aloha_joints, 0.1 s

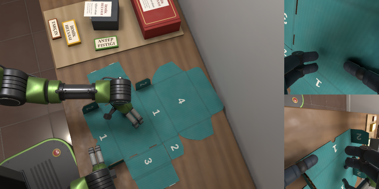R joints 6 -14 113 8 -99 -86, 381 -137 63, 11 73 -67, 11 66 74, 46, tips 0 -32 130, 12 31 131, -12 31 131. L joints -27 23 65 -8 -96 -47, 558 -59 15, 14 -46 -88, -24 84 -48, 42, tips 0 29 127, 12 -30 131, -12 -30 131. Torso joints 729. Base. Camera 433 -381 1208, 16 31 -94, 89 -46 0
[-0.469, 0.402, 1.140, -0.145, -1.670, -0.823, 0.33, 0.000, 0.029, 0.127, 0.012, -0.030, 0.131, -0.012, -0.030, 0.131, 0.113, -0.248, 1.975, 0.138, -1.731, -1.506, 0.36, 0.000, -0.032, 0.130, 0.012, 0.031, 0.131, -0.012, 0.031, 0.131, 0.729, 0.000, 0.000, 0.000]

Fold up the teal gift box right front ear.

[-0.460, 0.396, 1.102, -0.127, -1.617, -0.828, 0.48, 0.000, 0.053, 0.134, 0.012, -0.031, 0.130, -0.012, -0.031, 0.130, 0.121, -0.199, 1.931, 0.156, -1.731, -1.534, 0.36, 0.000, -0.033, 0.130, 0.012, 0.031, 0.131, -0.012, 0.031, 0.131, 0.728, 0.000, 0.000, 0.000]
